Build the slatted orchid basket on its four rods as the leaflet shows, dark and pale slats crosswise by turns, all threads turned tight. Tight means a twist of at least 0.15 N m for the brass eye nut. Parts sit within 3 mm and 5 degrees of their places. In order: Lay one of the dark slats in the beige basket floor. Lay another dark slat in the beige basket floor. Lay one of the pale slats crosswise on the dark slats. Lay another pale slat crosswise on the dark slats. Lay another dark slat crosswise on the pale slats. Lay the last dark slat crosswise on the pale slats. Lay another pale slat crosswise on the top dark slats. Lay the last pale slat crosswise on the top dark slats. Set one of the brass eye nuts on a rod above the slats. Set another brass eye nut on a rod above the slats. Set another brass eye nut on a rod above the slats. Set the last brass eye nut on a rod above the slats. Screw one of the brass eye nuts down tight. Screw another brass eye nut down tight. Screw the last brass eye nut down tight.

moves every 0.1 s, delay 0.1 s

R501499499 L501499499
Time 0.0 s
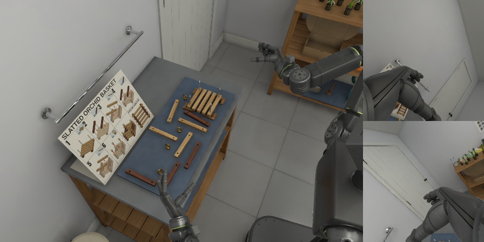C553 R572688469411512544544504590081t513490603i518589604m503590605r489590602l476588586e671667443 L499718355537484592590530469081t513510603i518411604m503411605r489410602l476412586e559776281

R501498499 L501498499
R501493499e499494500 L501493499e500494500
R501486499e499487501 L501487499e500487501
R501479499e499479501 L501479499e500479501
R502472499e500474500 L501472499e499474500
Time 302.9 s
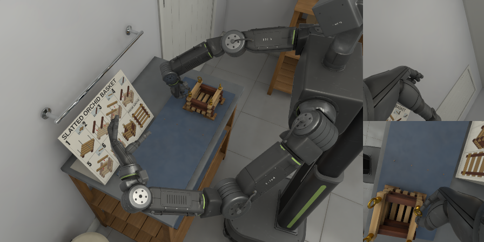C553 R509768493569553549455585471006t513526604i513553605m505536562r492534556l482533550e555693487 L467676375537484592590530469081t513510603i518411604m503411605r489410602l476412586e540719340

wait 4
R503499501
hold
hold
R503499500
hold
hold
R503496501t499493500i499507500 Lt500495501i500505501m500506500r500506500l500504502
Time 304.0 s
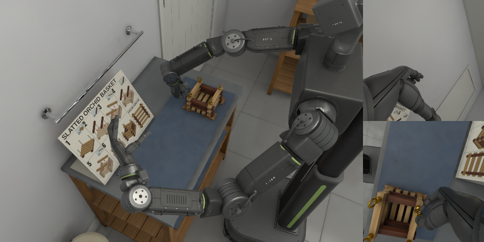C553 R509768493569553549455585471006t513526604i513553605m505536562r492534556l482533550e555692488 L466676375537484592590530469081t513510603i518411604m503411605r489410602l476412586e540719340

R503492501t499487500i499513500 Lt500489501i500511501m500511500r500511500l500508504
R503483501t500483500i500517500 Lt500492501i500512501m500512500r500512500l500508504
R503474501500500501500t500482500i500517500 Lt500495500i500505500m500505500r500505500l500506503
R508463504499500505500e504454529 Lt500495500i500503500m500504500r500504500l500504502
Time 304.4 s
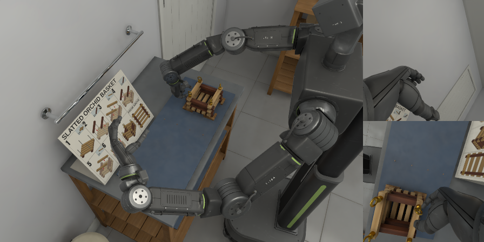C553 R509765493569553549455585471026t512513604i513567605m505536562r492534556l482533550e554688491 L466676375537484592590530469067t513501605i518422606m503421605r490421602l476420590e540719340

R516456509498501512500t500493500 Li500501500m500501500
R529465516497502520500 Lt500498500m500502500
R539480520495503528500e546445576 Lt500497500i500501500
R546495522493504532500e557467579 Lt500496500i500502500m500502500
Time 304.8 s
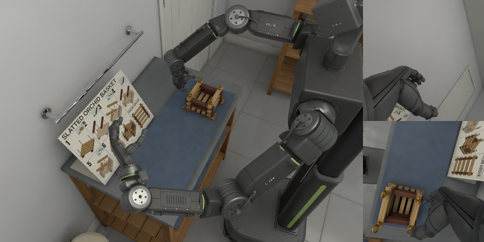C553 R514754497560564548443576471040t512503604i513575605m505536562r492534556l482533550e562666509 L466676375537484592590530469061t513497605i518424606m503423605r490423602l476423591e540719339

R547503521491504534500e566490578 Lt500498500i500501500m500501500
R547506520490505534500e576508574 Lt500501500
R547508519489505534500e585526568
R547509519489505534500e596540560
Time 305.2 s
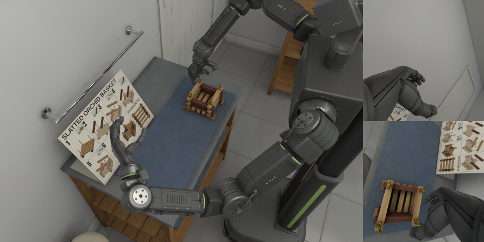C553 R526755503537584541420551469040t512503604i513575605m505536562r492534556l482533550e579664529 L467676375537484592590530469058t513495605i518425606m503424605r490424602l476423591e540719340

R546509520489505534500e603548546 Le499499501
R546510522489506534500e607547531
R546510524489507534500e603536516
R545510524489507533500
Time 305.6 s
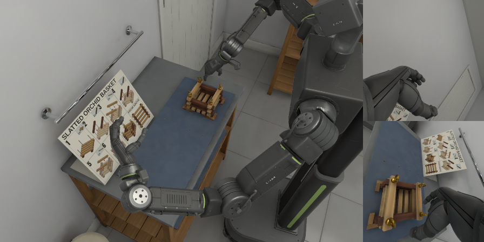C553 R540758509503596528405511470040t512503604i513575605m505536562r492534556l482533550e612678547 L467676375537484592590530469059t513497605i518425606m503424605r490424602l476423591e540719340

R543510522489506530500
R536510518490503523500
R528509513493502516500
R517506507496501509500
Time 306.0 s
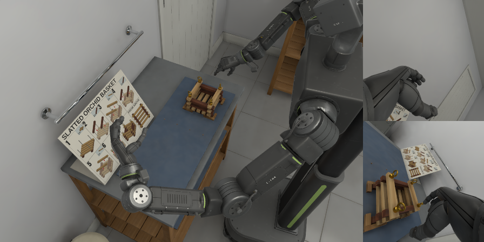C553 R552761516470594517406474479040t512503604i513575605m505536562r492534556l482533550e640684547 L467676375537484592590530469059t513497605i518425606m503424605r490424602l476423591e540719340

hold
R503501501
hold
hold
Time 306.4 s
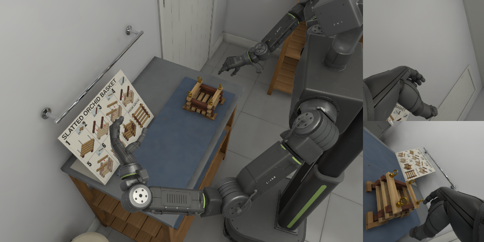C553 R556762518463592513408466480040t512503604i513575605m505536562r492534556l482533550e645683546 L467676375537484592590530469059t513497605i518425606m503424605r490424602l476423591e540719340

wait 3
R499500499 L502499499
hold
hold
L502499500
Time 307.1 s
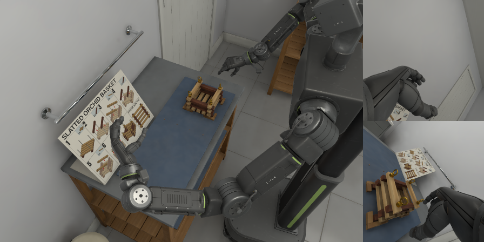C553 R556763518463592514408466480040t512503604i513575605m505536562r492534556l482533550e644683546 L467676375537484592590530469059t513497605i518425606m503424605r490424602l476423591e540719340

hold
hold
hold
hold
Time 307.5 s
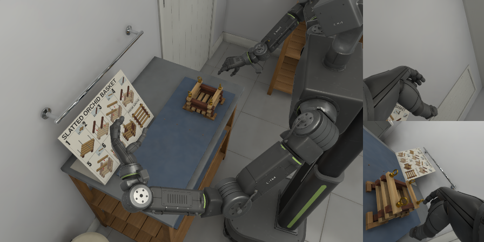C553 R556763518463592514408466480040t512503604i513575605m505536562r492534556l482533550e644683546 L467676375537484592590530469059t513497605i518425606m503424605r490424602l476423591e540719340

hold
hold
hold
hold
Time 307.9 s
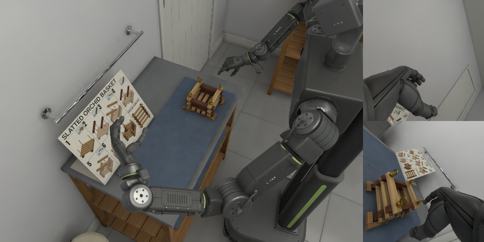C553 R556763518463592514408466480040t512503604i513575605m505536562r492534556l482533550e644683546 L467676375537484592590530469059t513497605i518425606m503424605r490424602l476423591e540719340

done
